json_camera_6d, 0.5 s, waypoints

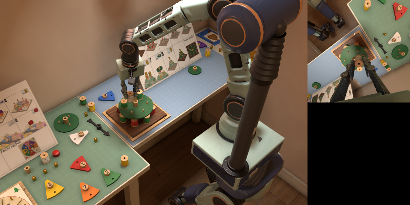R -97 -40 1377, -5 61 79, -93 27 -26, 29. Base. Camera 1125, 0 -71 -70
{"arm": {"position": [-0.097, -0.040, 1.377], "rotation": [0.370, 0.750, -0.548, -0.928, 0.265, -0.263], "gripper": 0.029}, "base": [0.000, 0.000, 0.000]}

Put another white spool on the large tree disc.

{"arm": {"position": [-0.096, -0.036, 1.382], "rotation": [0.369, 0.749, -0.550, -0.928, 0.265, -0.262], "gripper": 0.023}, "base": [0.000, 0.000, 0.000]}
